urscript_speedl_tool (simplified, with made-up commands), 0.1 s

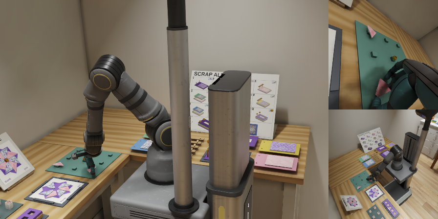R -325 728 1356, 0 100 0, -37 0 93, 28, tips 13 11 90, 13 67 92, 5 37 62. Base. Camera 734, -2 34 94, 100 5 0

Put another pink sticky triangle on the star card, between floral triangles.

speedl(in_tool([0.000, 0.000, 0.000, 0.00, 0.00, 0.00]), a=5)
rq_move(182)
set_thumb([0.010, 0.050, -0.005])
set_index([0.007, -0.056, 0.001])
set_middle([0.000, 0.000, 0.000])
set_base([0.000, 0.000, 0.00])
